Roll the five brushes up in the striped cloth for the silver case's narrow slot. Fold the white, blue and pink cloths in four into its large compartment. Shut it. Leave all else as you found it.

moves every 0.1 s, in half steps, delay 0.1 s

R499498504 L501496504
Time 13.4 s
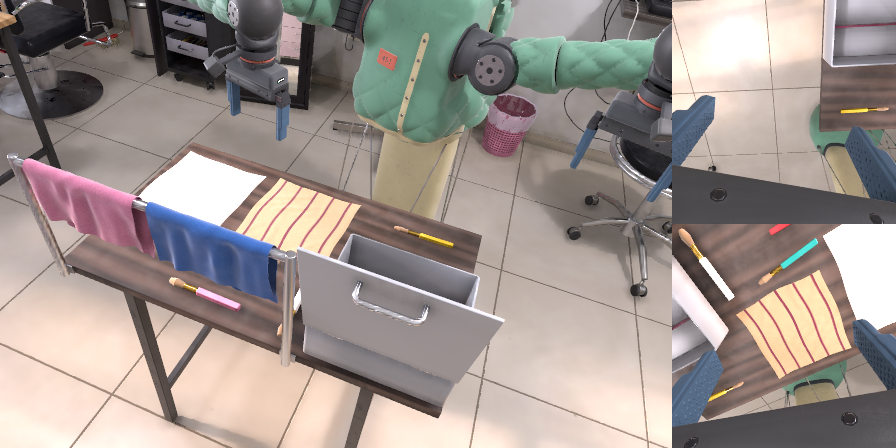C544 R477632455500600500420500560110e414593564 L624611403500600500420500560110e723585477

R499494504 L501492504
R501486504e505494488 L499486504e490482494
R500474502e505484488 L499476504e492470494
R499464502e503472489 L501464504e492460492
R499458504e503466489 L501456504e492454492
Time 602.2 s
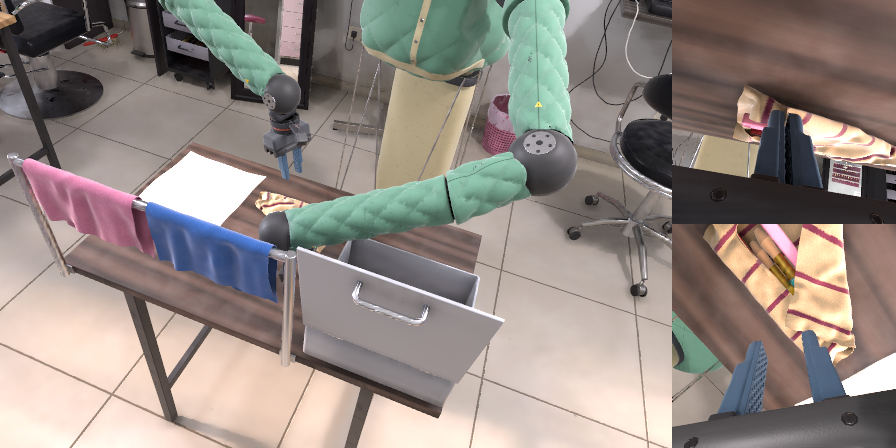C544 R493694496515599493427506432030e400588578 L504714458523575562406500535002e605617425

R531506490507536502500
R531506492507534502500
R529508491505534503500e521522462
R526506489503536503500e520516464
R529506491503536503500e520522466
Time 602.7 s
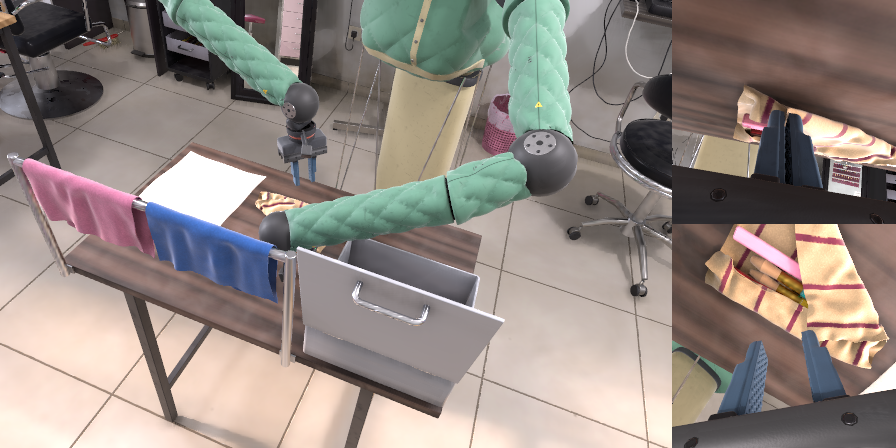C544 R502697493510599495408507462030e405593568 L504714458523575562406500535002e606617425

R529508491503534503500
R526510489503534503500
R524510490503536503500
R525512492505536503500
R523512492505534503500e523524469
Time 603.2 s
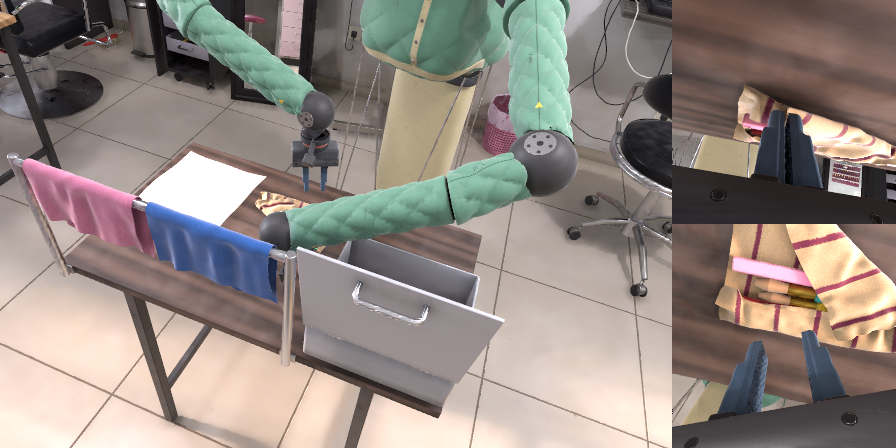C544 R509700490505600496400505495030e410599561 L504714458523575562406500535002e606617425

R517512494503532503500
R517516494501530504500
R514518497503528503500
R512516499503526503500
R508514500502522501500
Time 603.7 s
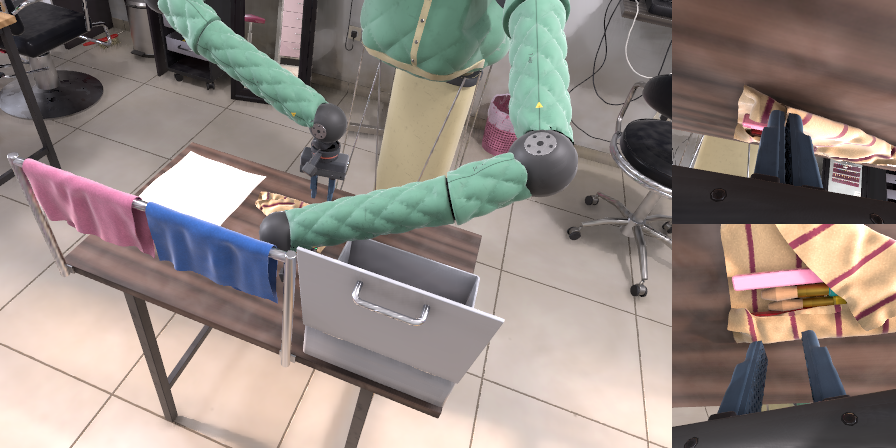C544 R513704488502600499402502521030e415605555 L504714458523574562406500535002e606617425

R506518500500520502500
R504522501500514502500
R504526501500508500500e511520493
R504532501
R502536501
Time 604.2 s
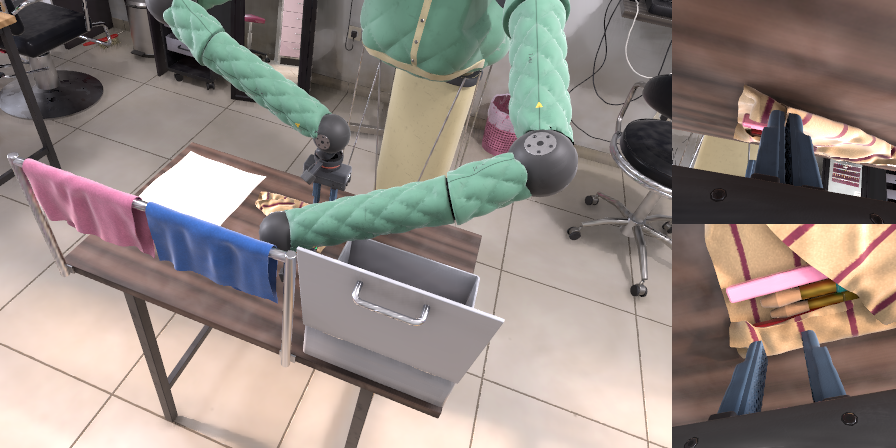C544 R515710487500600500406500535030e417610553 L504714458523575562406500535002e606617425

R502532501
R502524501
R500512502
hold
R500498502
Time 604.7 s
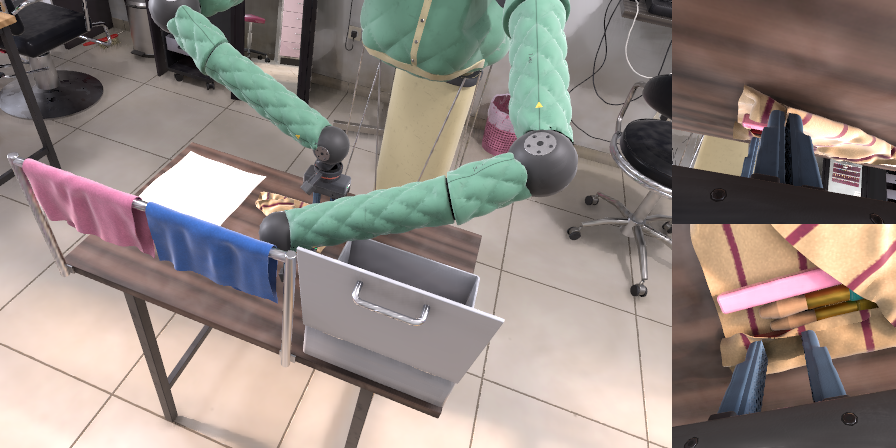C544 R515717487500600500407500536030e419615553 L504714458523574562406500535002e605617425

hold
hold
R500498502500500500497
R500498502500500500509
R499498502500500500497
R499498504
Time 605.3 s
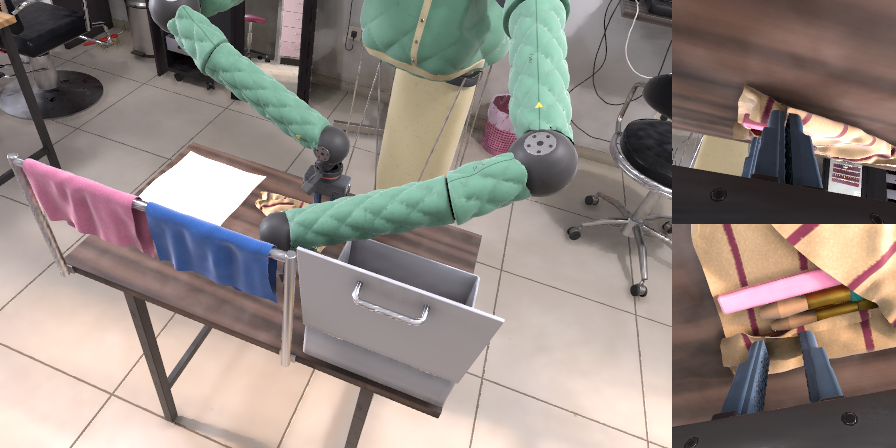C544 R515717487500600500407500536027e419615552 L504714458523574562406500535002e605617425

hold
hold
R500498502500500500497
hold
R500498502498500500497
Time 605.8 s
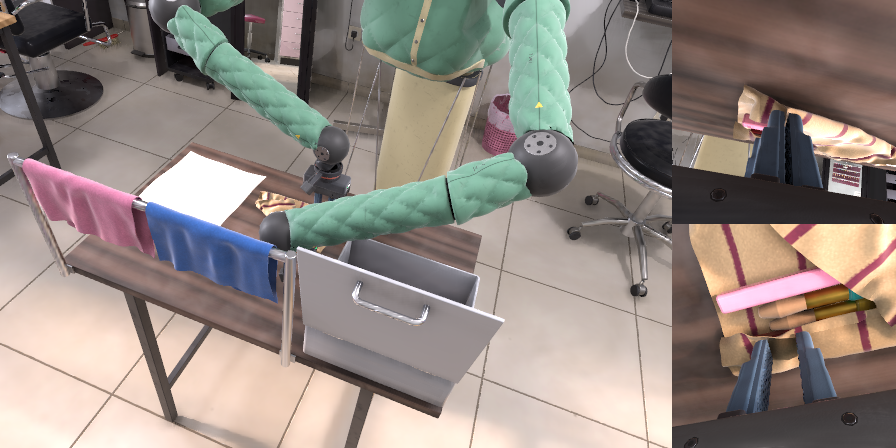C544 R515717487500600500407500536022e419615553 L504714458523574562406500535002e605617425

hold
R500498502500500500497
R500498502
R500498502500500500497
hold
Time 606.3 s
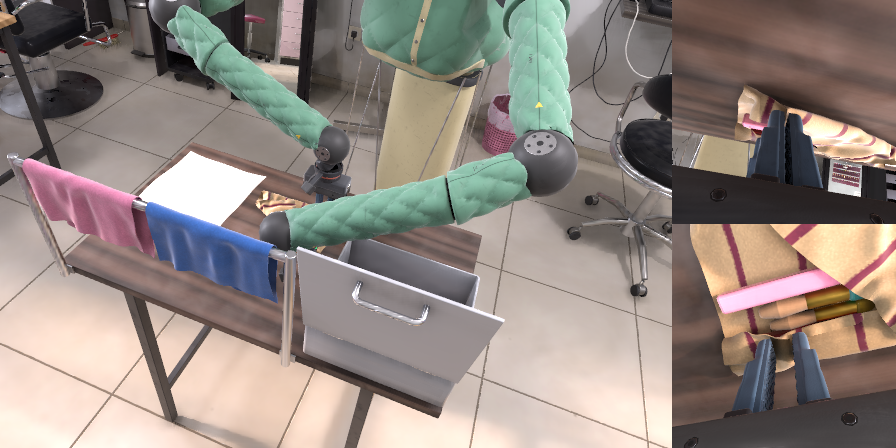C544 R515717487500600500407500536016e419615552 L504714458523575562406500535002e605617425

R501498504500500500497
hold
R500498502500500500497
hold
R499498502500500498497
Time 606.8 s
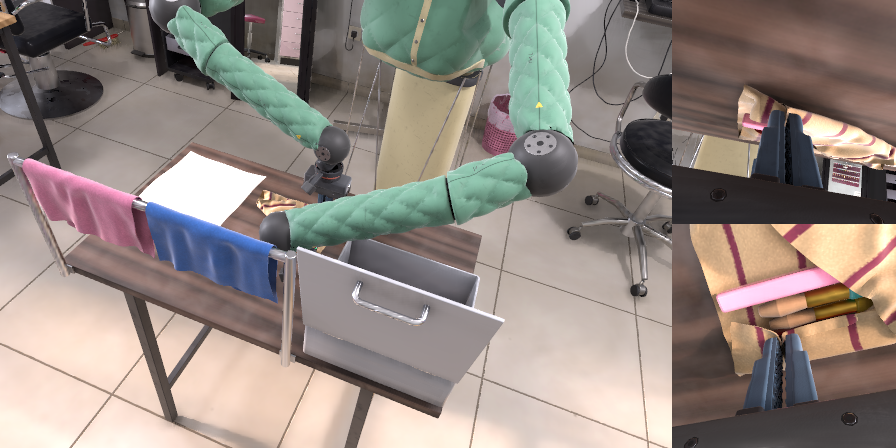C544 R515717487500600500407500536005e419615552 L504714458523574562406500535002e605617425

hold
hold
hold
hold
R500498502498500500507
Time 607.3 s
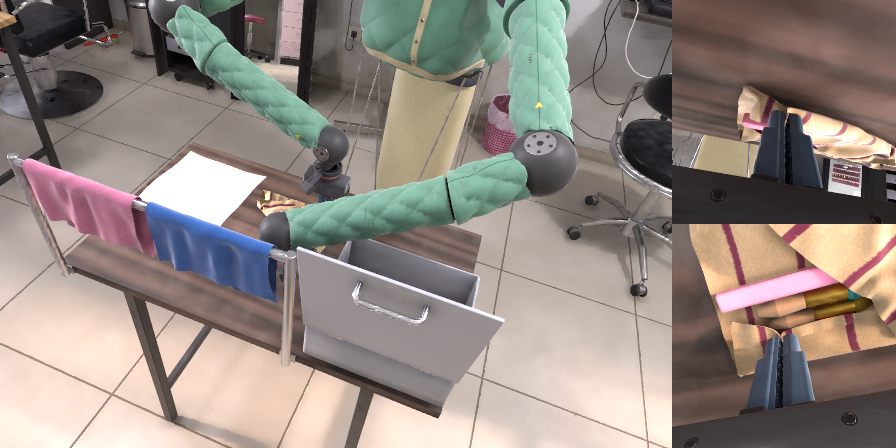C544 R515717487500600500407500535002e419615553 L504714458523575562406500535002e605617425

hold
hold
hold
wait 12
R501484506
R502470510498500500500e497484497
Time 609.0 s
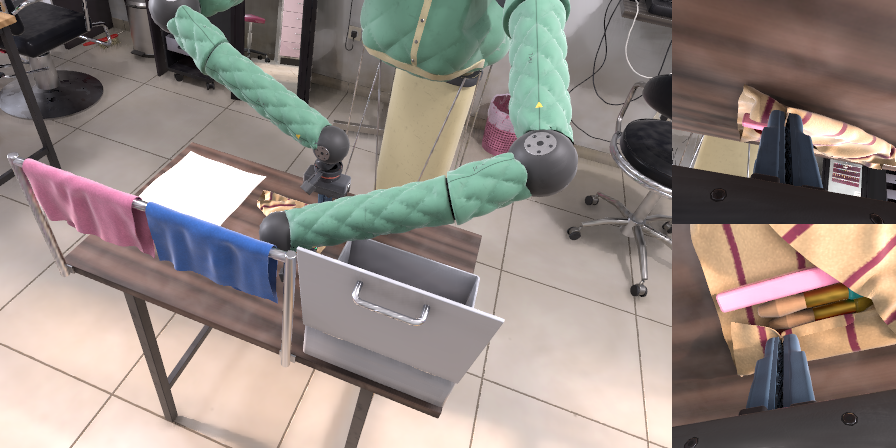C544 R515717487500600499407500535002e419615553 L504714458523574562406500535002e605617425

R506468515491500504500
R509474520483500506500
R508484525478500510500
R507492529476500510500
R509498529476500510500
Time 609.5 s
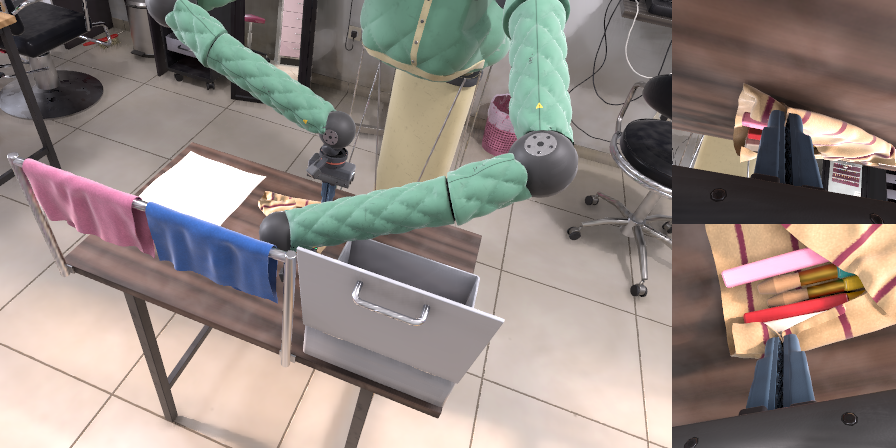C544 R517712490497600491407500536002e417612554 L504714458523574562406500535002e606617425

R509500529473500509500
R511502528474500511500e499522513
R511506526476500510500e502524510
R510510524478500510500e504528509
R508516525477500508500e504536516
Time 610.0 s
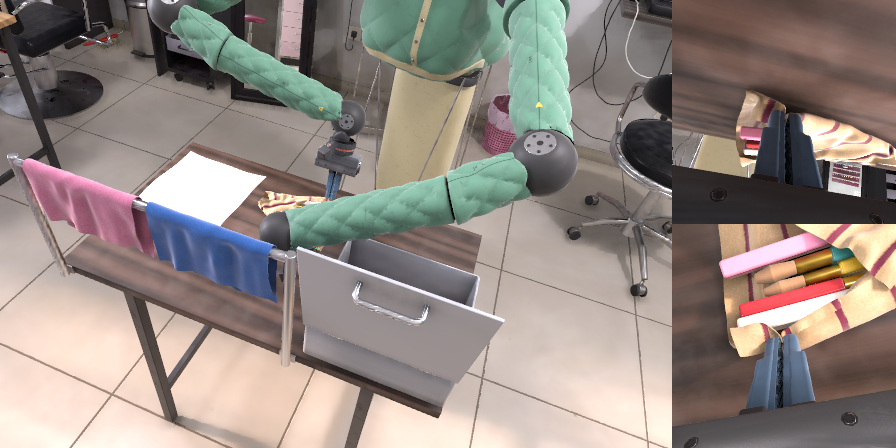C544 R519712497487593467406500535002e417618558 L504714458523574563406500535002e605617425

R508516523477500508500e505536513
R507518519481500507500
R506516515487500505500
R503512512491500504500
hold
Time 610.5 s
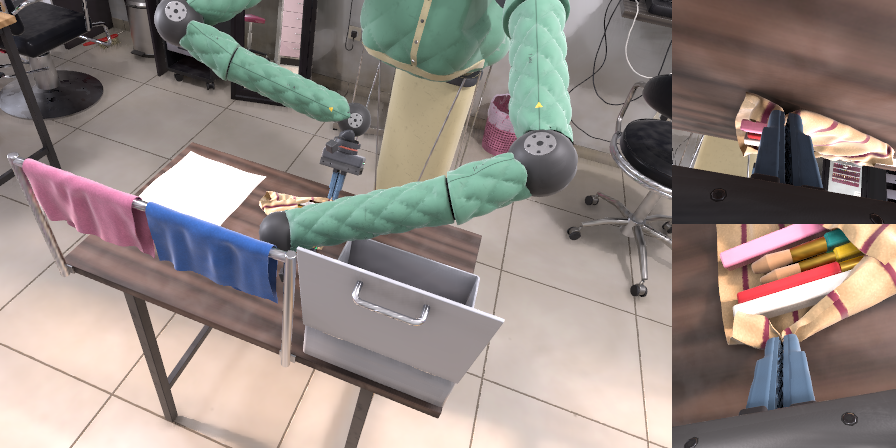C544 R521717502481585451407500535002e418627560 L504714458523574562406500535002e605617425

hold
hold
hold
R501500504 L498502500
R501500506 L498508499
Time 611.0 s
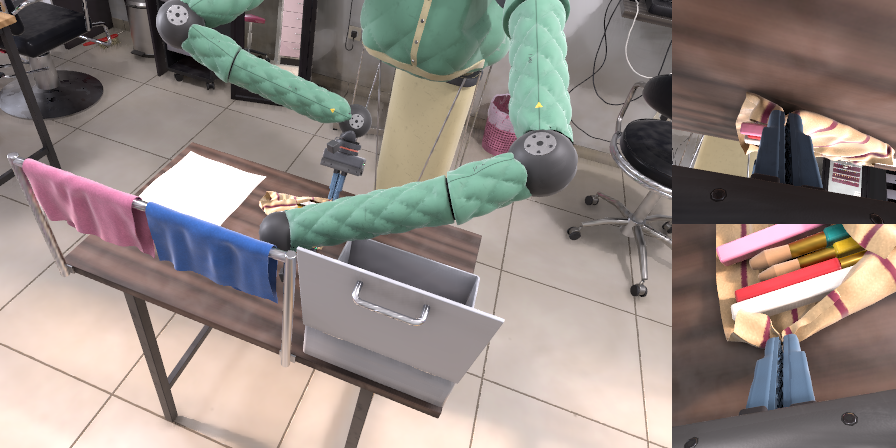C544 R521718502481584449407500536002e419629561 L504714458523574563406500535002e605617425

R501502506 L497512497
R501502506 L499514496
L500512498
R501500506 L500508498
hold
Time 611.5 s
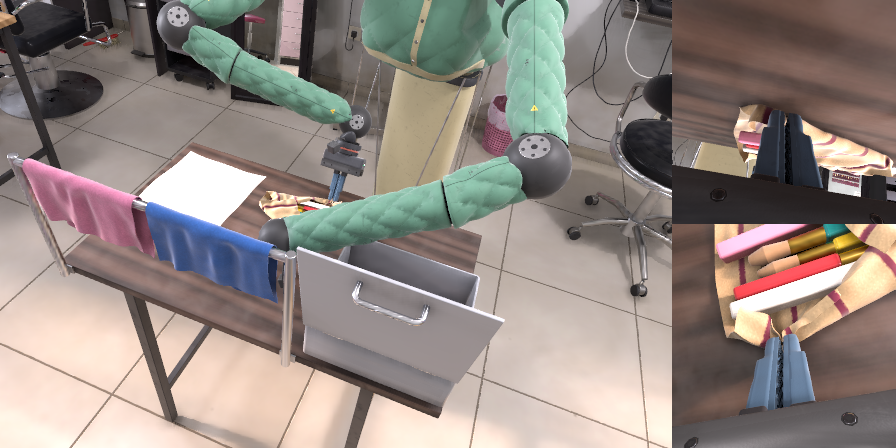C544 R521719503481584449407500536002e419630561 L504718457523574563406500535002e604619426

hold
hold
R501498504500500500518 L498498500500500500518
hold
L500496502
hold
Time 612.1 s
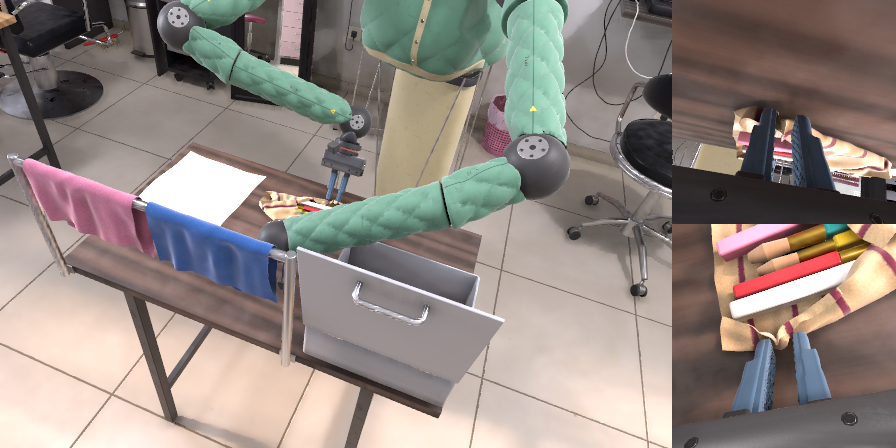C544 R522719503481584449407500535020e419630561 L504719456523574563406500535020e604620426

hold
hold
R502482508e494486500 L497482497
R503466514e492480500 L496466491
R504454516e490476501 L495454487
R503452518500498500500e488472501 L496452493496502501500
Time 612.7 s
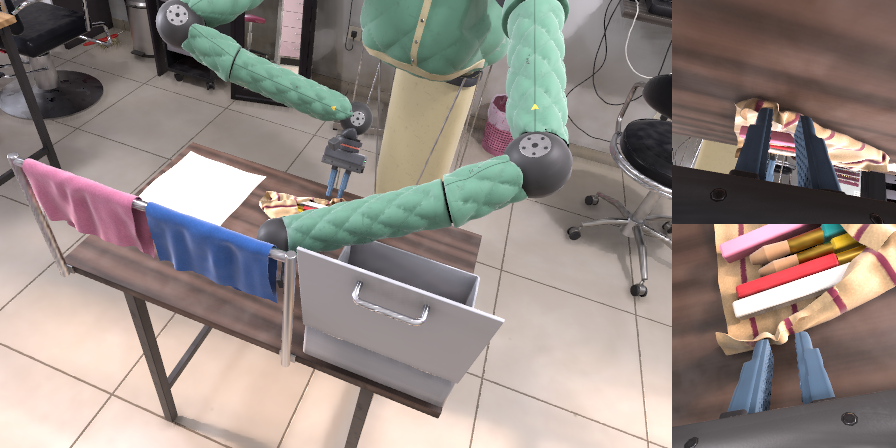C544 R522716504481584449407500535020e419628561 L503715455523574563406500535020e604618426

R491448521502496501500e479460507 L496450501489506507500
R473448525505492503500e468446521 L497452511485510512500
R450450531505490505500e453432541 L496456524481512515500
R434456540505490505500e444426562 L492460535479512516500
R420462543505490505500e438422582 L491466544479512516500
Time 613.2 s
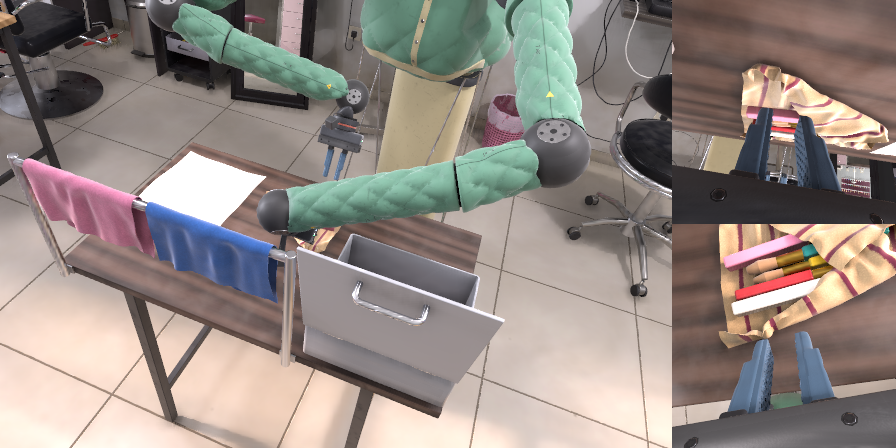C544 R519704509482585450405498531020e412617565 L502705455522581555408497540020e607609423

R414468543505490505500e443422591 L492472548479512516500
R419478537505490505500e451428589 L492480548479512516500
R426486533507486504500e458452602 L492486548479512516500
R437494527507482502500e464474610 L491494546481514513500
R440498526508476500500e469484621 L492498543480518511500
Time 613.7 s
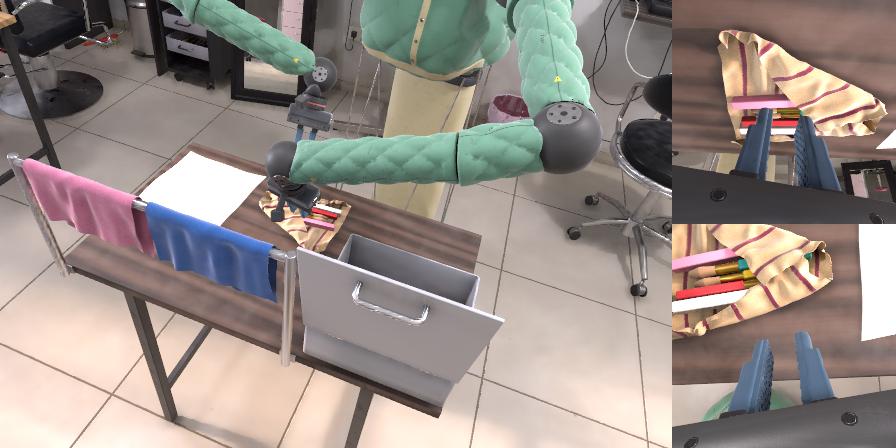C544 R496696520483587453402492520020e398600588 L500698468513593534415493552020e607601421

R446498524508474500500e475482612 L491498544480518511500
R448498522508474500500e483482601 L493500547482518511500
R453498516506474499500e487476588 L493504545482518511500
R454498516506474499500e490468575 L493504545482518511500
R462500514508476498500e496478557 L494506541484518510500
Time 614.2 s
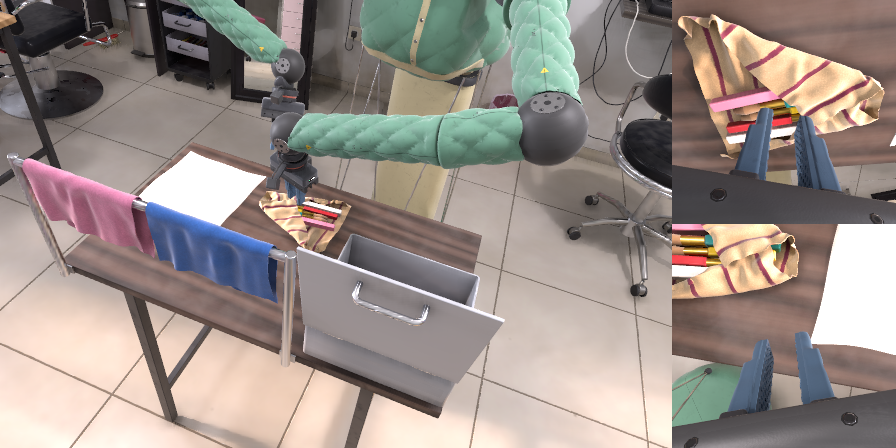C544 R482696525493590456400492499020e392595617 L497698478508598517424495565020e600598422

R465498509508478500500e496486550 L493508539486516510500
R471498507506482500500 L494508533487512507500
R479498507504486499500 L497508528491510504500
R484498504502488500500e499486513 L499506521493508504500
R488498503502492500500e501498512 L500502516495506503500e479502505
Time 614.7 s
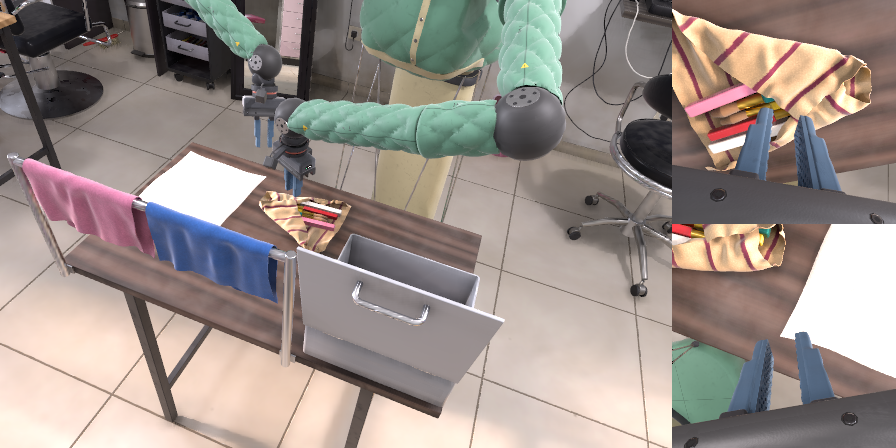C544 R471696528503592461403494478020e391590630 L494701489502600502435499576020e592598424

Re501504504 L501500510e484500504
hold
hold
hold
hold
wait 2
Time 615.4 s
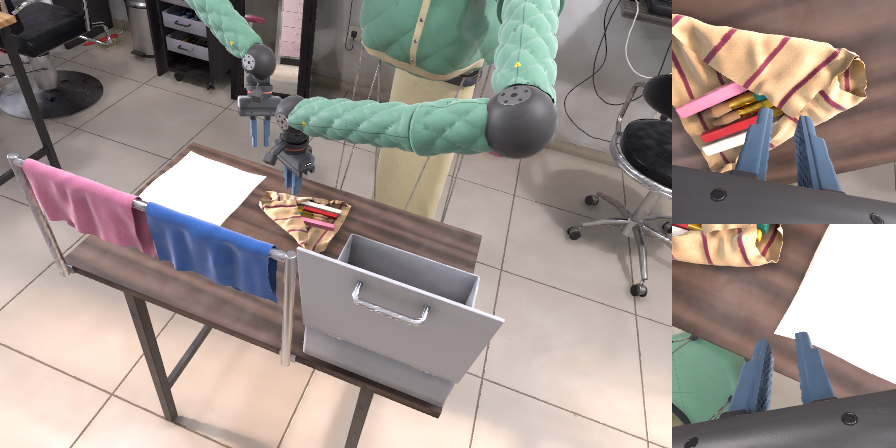C544 R470696528505592462404494474020e391590632 L494702491500600500437500577020e589598424

R504498501500498502500 L504498499
hold
R504498499500500500500
hold
hold
L513496501500506500512
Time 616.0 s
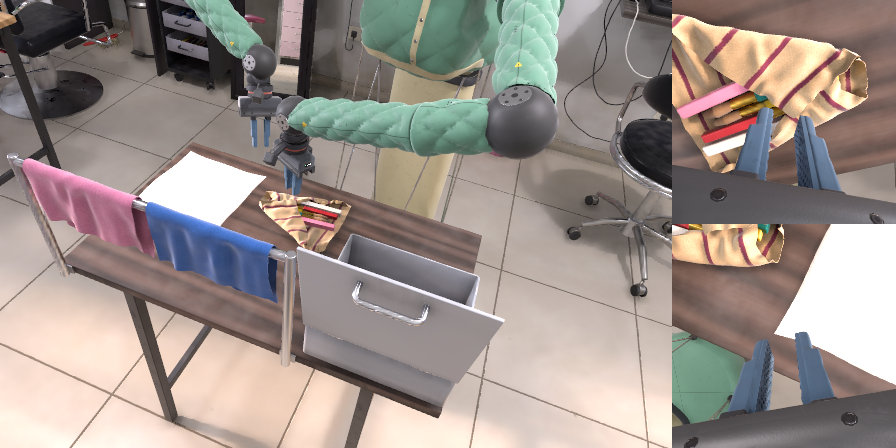C544 R470697528504592462404494474020e391590632 L494702491500600500437500577020e589598424

L521494501500514500500
L531492500500522502500
L539492500500526502500
L545494499500530500500
L545494499500534500500e523480492
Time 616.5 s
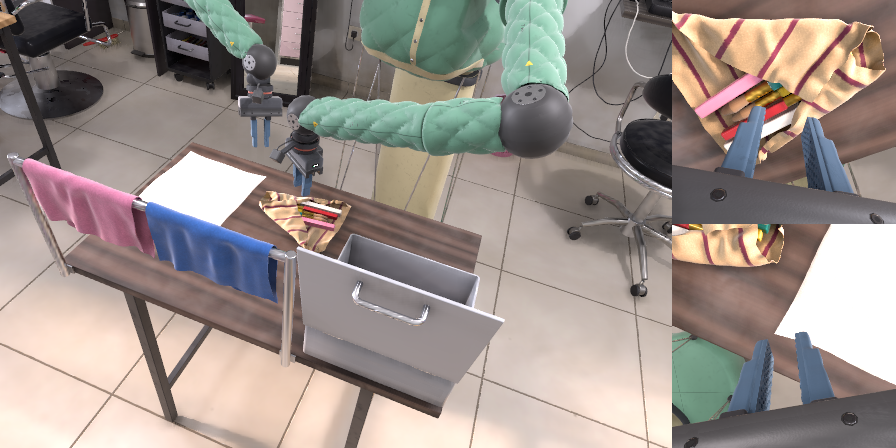C544 R470696528504592462404494474020e391590632 L501701491500600500450500587032e594596423

L547496498500534500500
L546496501500534500500
L547498498500534500500
L545498499500534500500
L545500499500534500500
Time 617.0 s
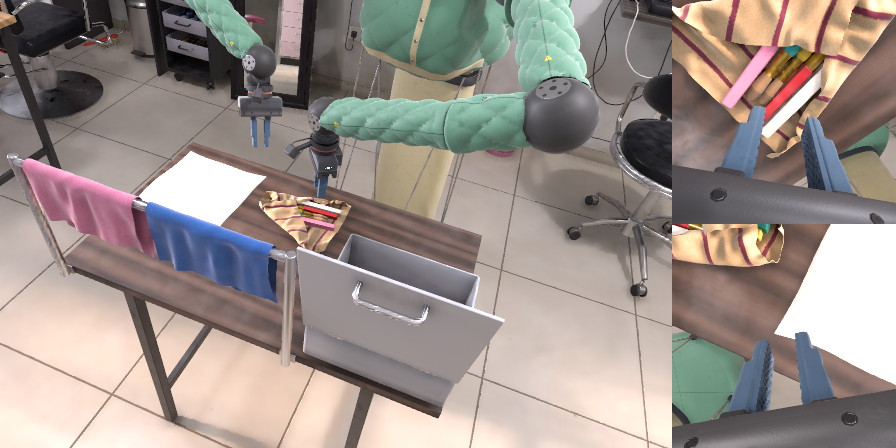C544 R470697528505592462404494474020e391590632 L511701490500600500477500597032e602592421

L545504499500532498500
L543508499500532498500e517488496
L541510500500530500500e514490498
L534508497500526500500
L529508499500522500500
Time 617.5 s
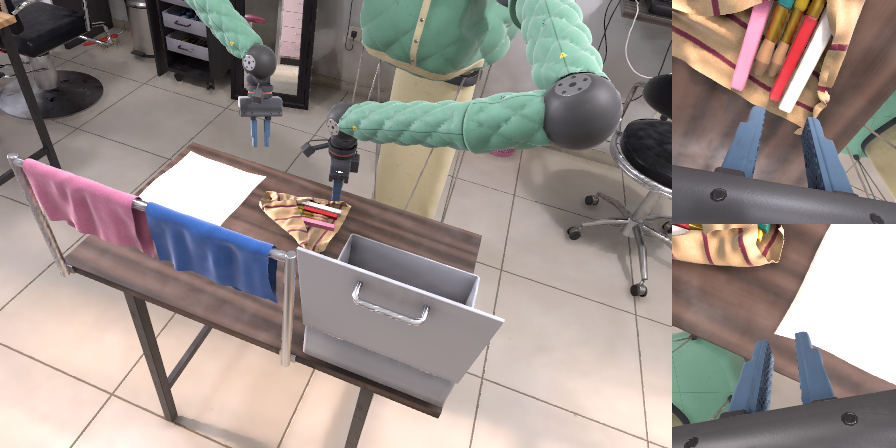C544 R470697528505592462404494474020e391590632 L522703490500600500507500600032e609589420

L523506500500518500500
L516504500500512500500
L510500499500506500500
hold
hold
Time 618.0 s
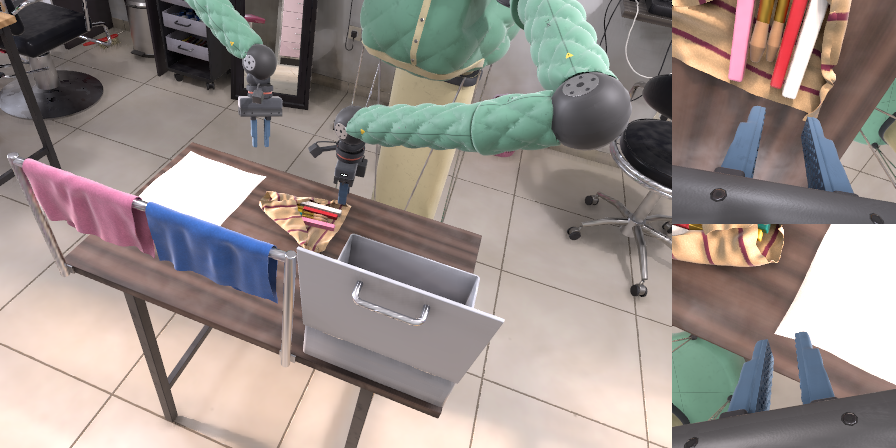C544 R470697528505592462404494474020e391590632 L527704490500600500521500598032e612588419

hold
L511520501500504500486
L521542501500506500500
L521556501500508500500
L515558500500506500500e503552505
L507548502e516564506
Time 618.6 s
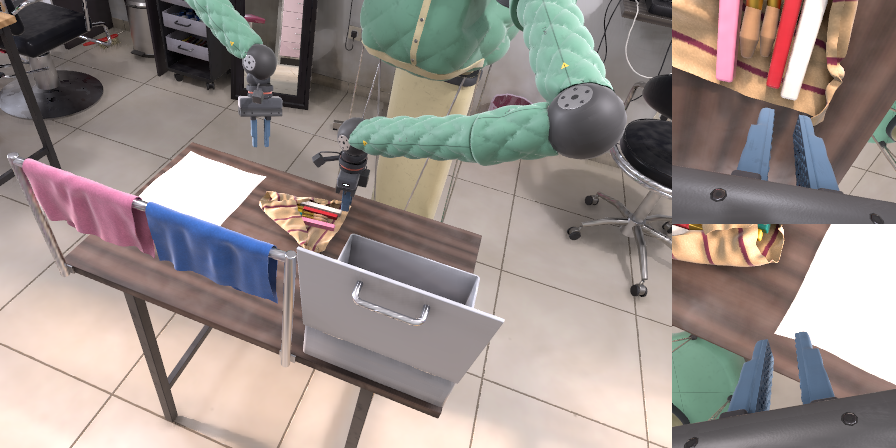C544 R470696528504592462404494474020e391590632 L530713490501600500525500597018e612593420

L504536501
L502516501
L502504501
hold
hold
L498498500
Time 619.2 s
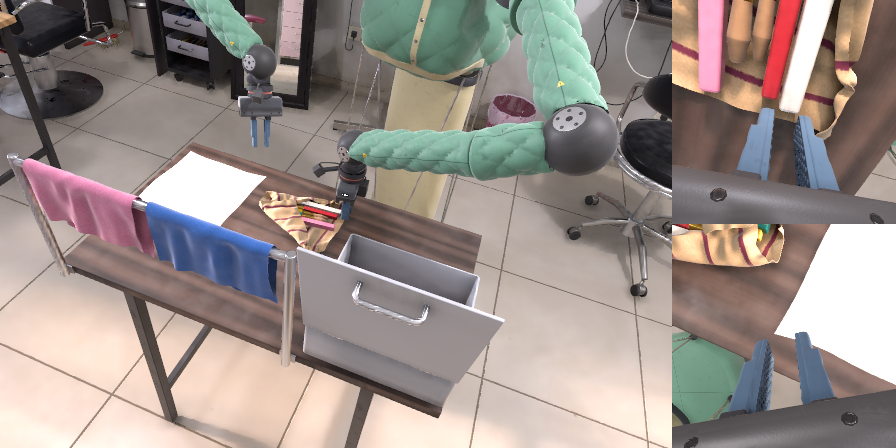C544 R470697528505592462404494474020e391590632 L531720490501600500526500597018e614602421

L494498501
L491498504
L489498505
L487498505
L487498505
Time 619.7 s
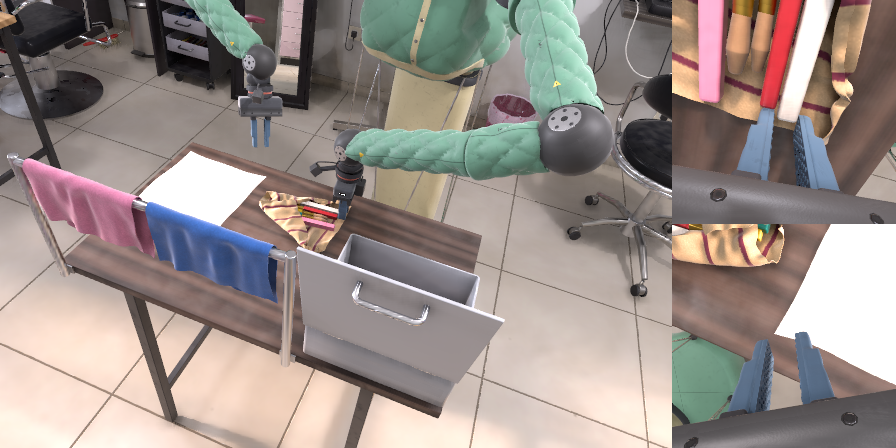C544 R470697528505592462404494474020e391590632 L528720491501600500526500597018e612603421

L487498505
L489496505
L491496504
L494498501
L498498500
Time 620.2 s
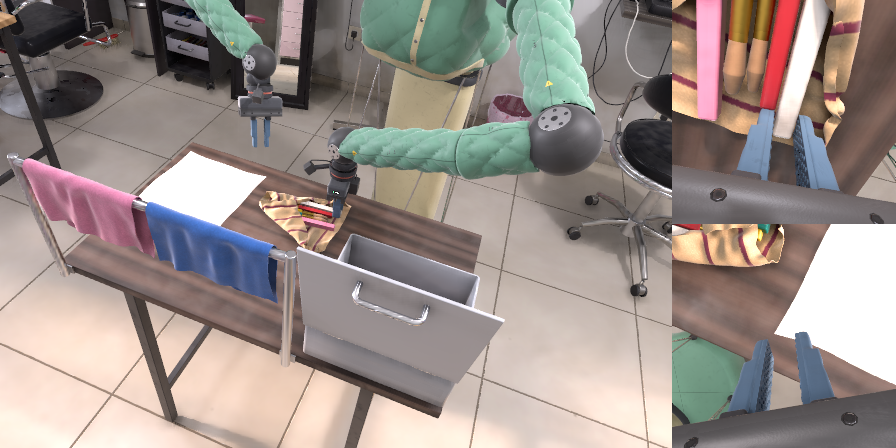C544 R470697528505592462404494474020e391590632 L525720492501600500526500597018e609603422

hold
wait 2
L502498501500500500494
hold
hold
L502498500499500502495
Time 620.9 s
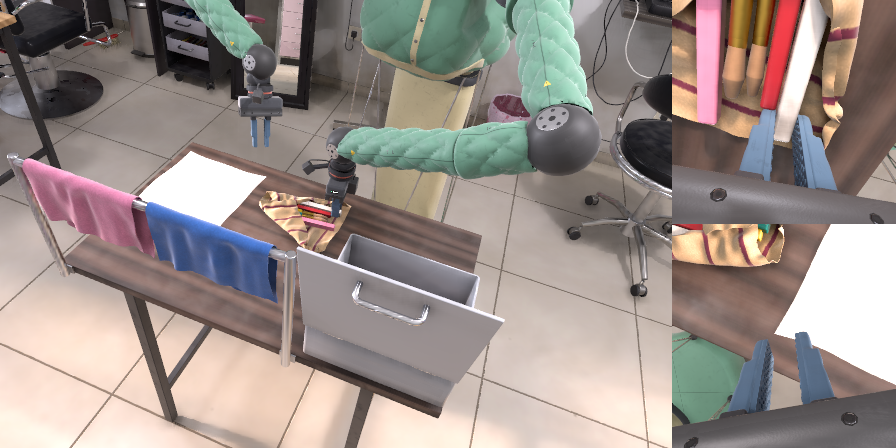C544 R470697528505592462404494474020e391590632 L524720492501600500526500597015e608603422

hold
L502498501500500500495
L502498501500500500504
hold
hold
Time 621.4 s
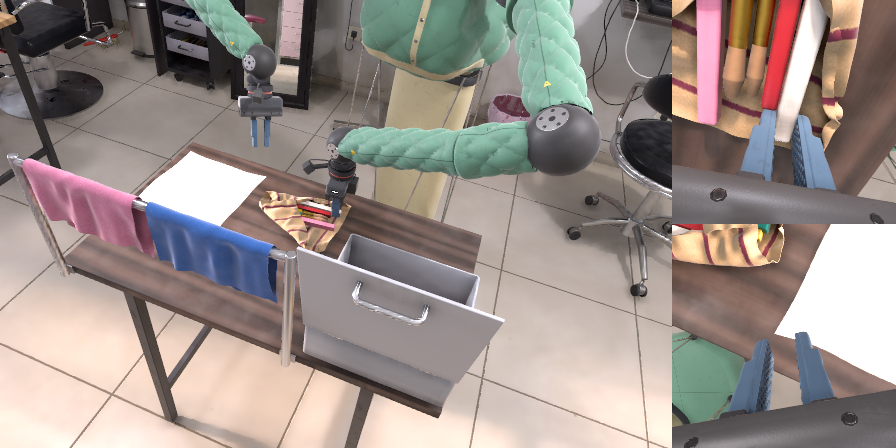C544 R470697528505592462404494474020e391590632 L524720492500600500526500597015e608604422

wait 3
L504490499
L506482499
L504474499
L502472500
L496478491
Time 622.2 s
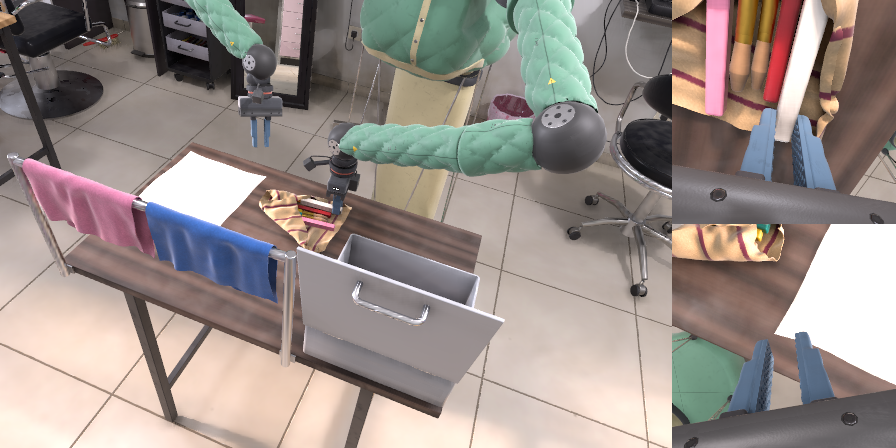C544 R470697528505592462404494474020e391590632 L524717491500600500526501597015e609602421

L489488482e489482499
L489496480e491486498
L494502485e494500501
L500508492
L501512498
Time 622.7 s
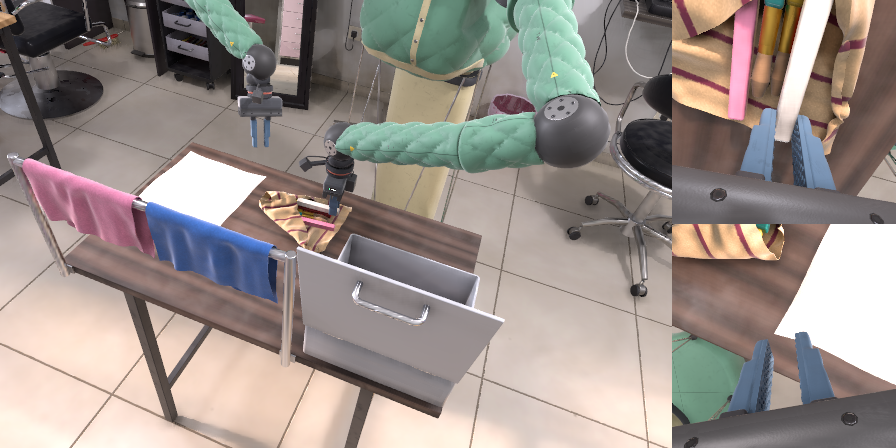C544 R470697528505592462404494474020e391590632 L522715488500600500526500597015e609599421

hold
hold
hold
hold
L502498501500500500510
L502498501500500500509
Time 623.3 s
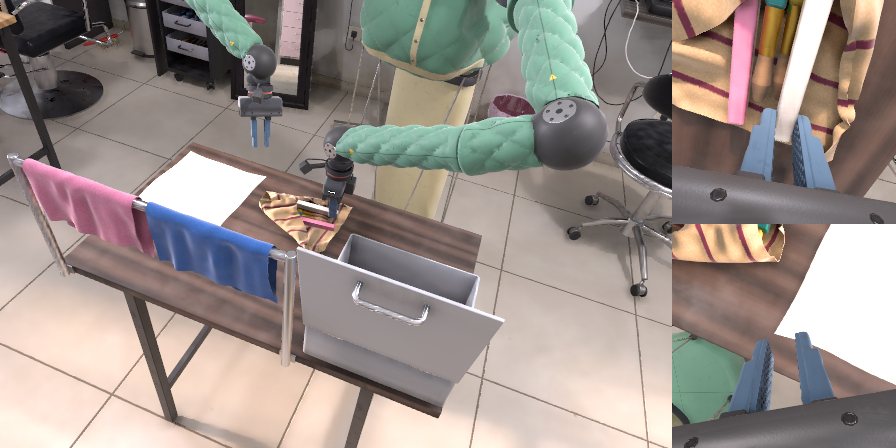C544 R470697528505592462404494474020e391590632 L522717487500600500526500597015e609600421

hold
hold
L502498500
hold
hold
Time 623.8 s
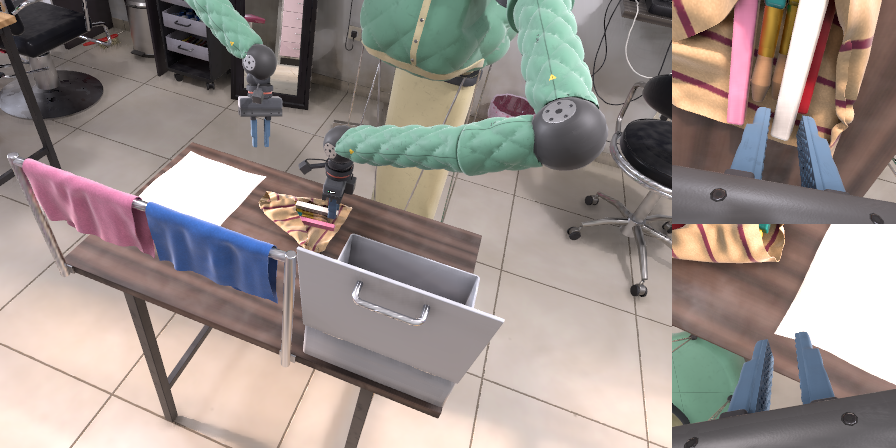C544 R470697528505592462404494474020e391590632 L522717487500600500526500597024e609600421

hold
hold
hold
hold
L504474501
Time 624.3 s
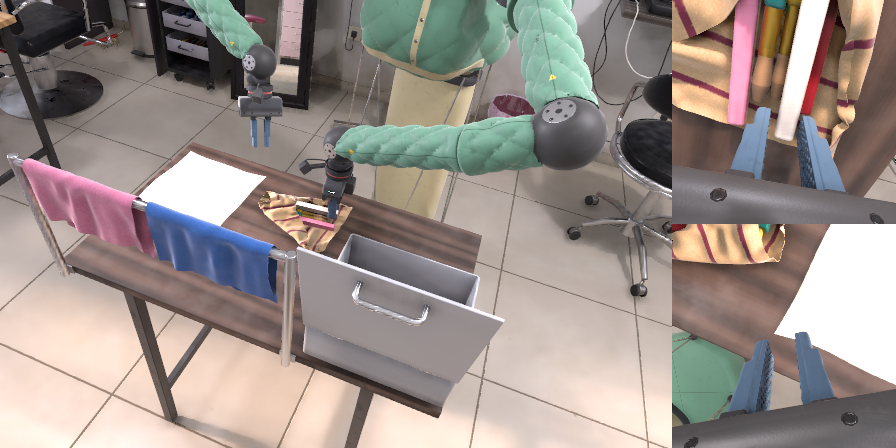C544 R470697528505592462404494474020e391590632 L522717487500600500526500597024e609600421

L505454497
L504456484
L501472473
L495482458e510480498
L491490455e505480497
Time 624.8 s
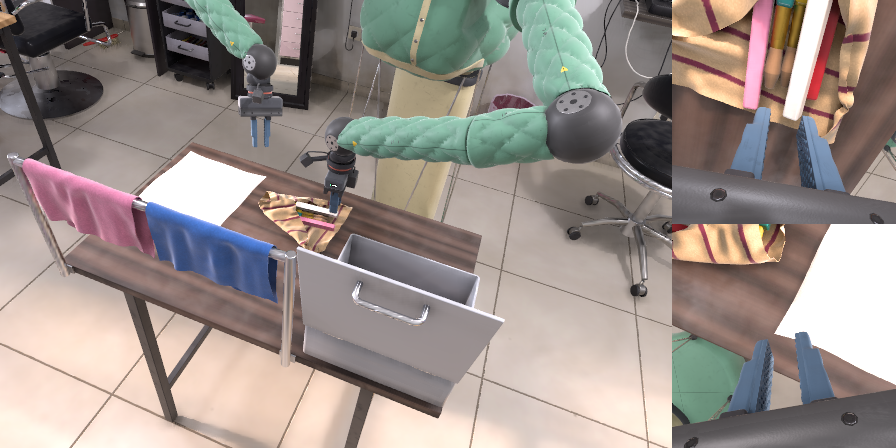C544 R470696528505592462404494474020e391590632 L522710485500600500526500597024e612595420

L494496469e502494500
Le498500500
R502496501
hold
L501498504500500500540
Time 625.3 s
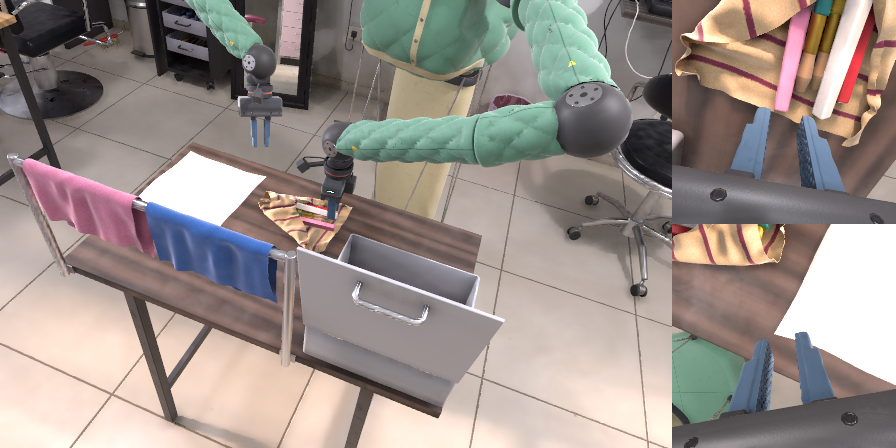C544 R470696528505592462404494474020e391590632 L520708478500600500526500597024e614592420

L490500517500498500540
L479506532500496500540
L474516537500496500525
L479526532500496500500
L488538519
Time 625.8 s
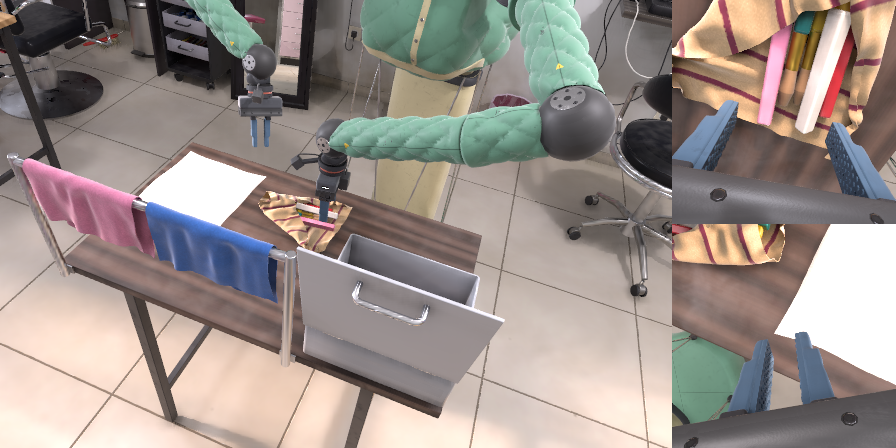C544 R470696528505592462404494474020e391590632 L516710483500600500524500597079e608595421

L496542509e477532508
L501538506e483526506
L502524501e489518505
L502510501e493512504
L502502501e494504501
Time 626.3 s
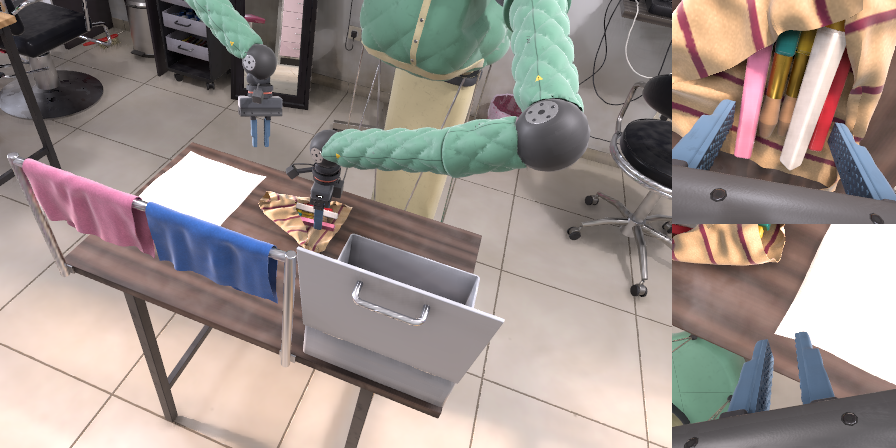C544 R470696528504592462404494474020e391590632 L514720486501600500523500597079e603602422

hold
L502498500
L502498500500500500497
hold
hold
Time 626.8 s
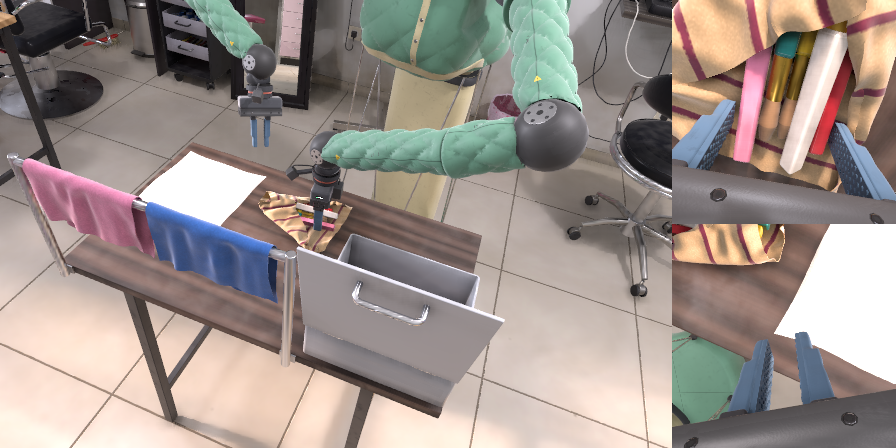C544 R470696528505592462404494474020e391590632 L514720486500600500523500597077e603602422

L502498500500500500497
hold
L502498501500500502497
hold
L502498501500500500497
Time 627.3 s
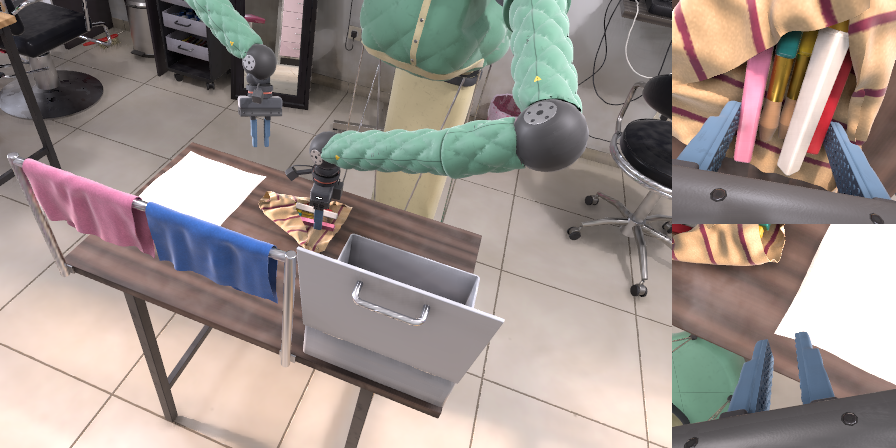C544 R470696528505592462404494474020e391590632 L514720486500600500523500597070e603602422

hold
L502496500500500500497
hold
L502498501500500500497
hold
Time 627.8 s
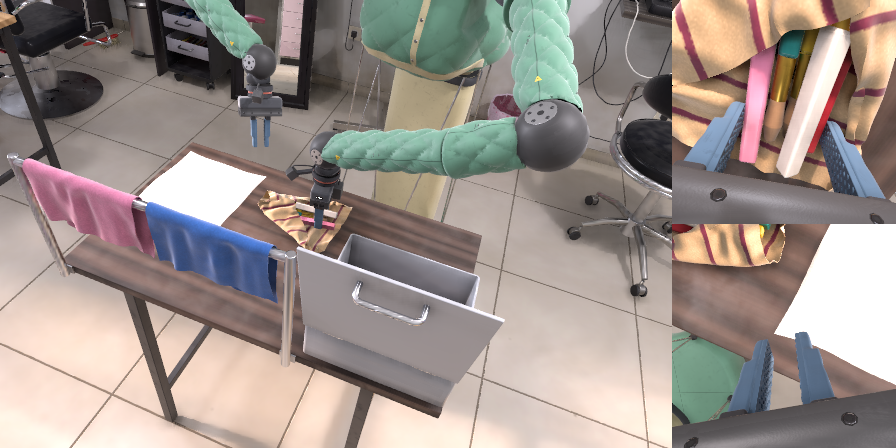C544 R470696528505592462404494474020e391590632 L514720486500600500523500597064e603602422

L502498501500500500497
hold
L502498500500500500497
hold
hold
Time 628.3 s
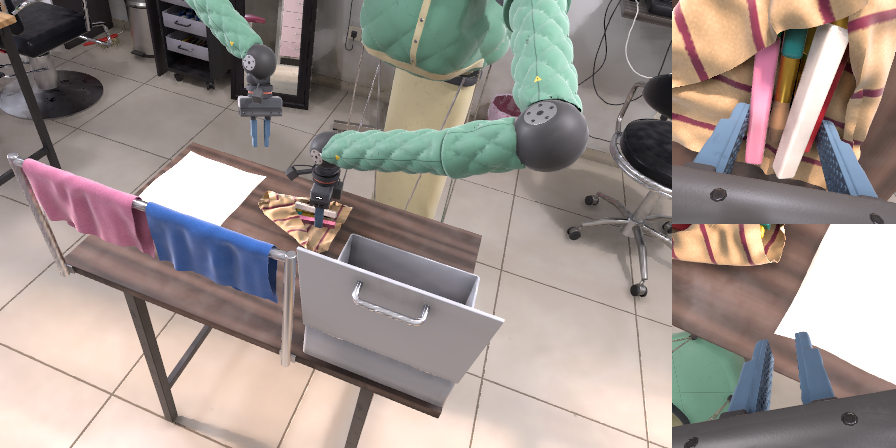C544 R470696528505592462404494474020e391590632 L514720486500600500523500597056e603602422

hold
hold
hold
hold
hold
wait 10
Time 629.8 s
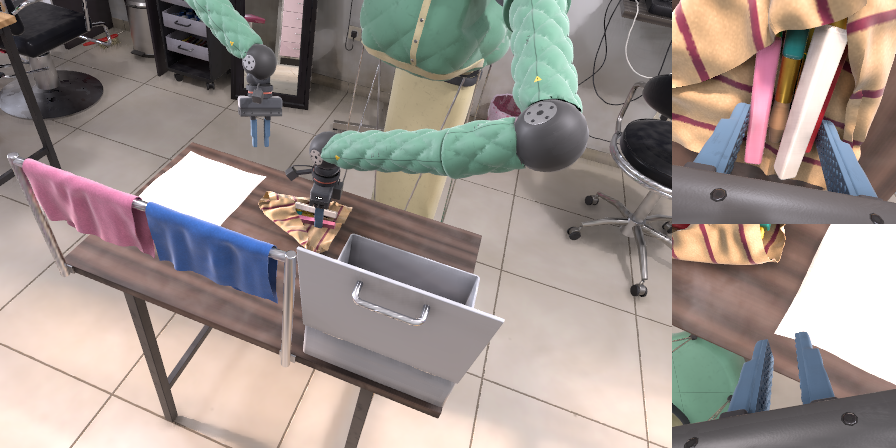C544 R470696528505592462404494474020e391590632 L514720486500600500523500597056e603602422

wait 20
L504498499
hold
L501498498
hold
hold
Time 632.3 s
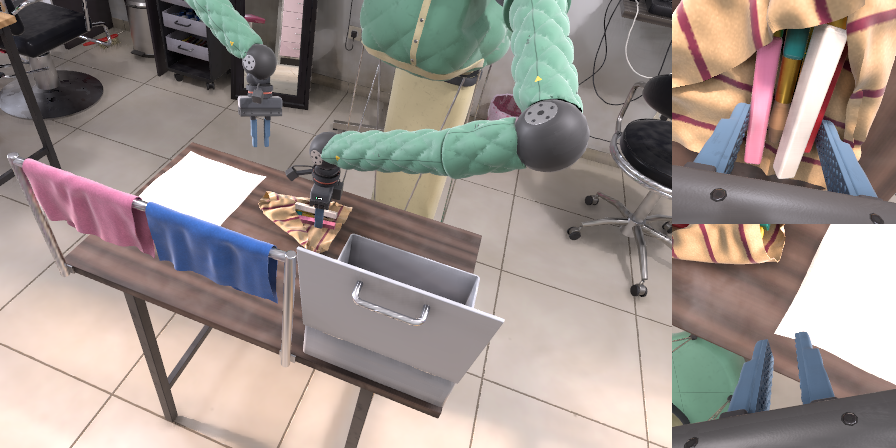C544 R470696528504592462404494474020e391590632 L514720485501600500523500597056e603602422

L502498500
L501498498
hold
L501498498500500500497
L502498500500500500496
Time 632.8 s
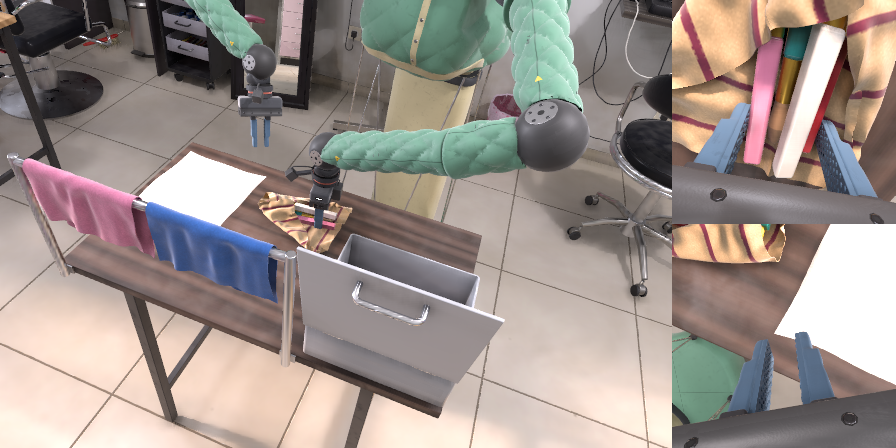C544 R470696528505592462404494474020e391590632 L514720485501600500523500597056e603602422

L502498500
L504498499
L503498497498500500496
hold
hold
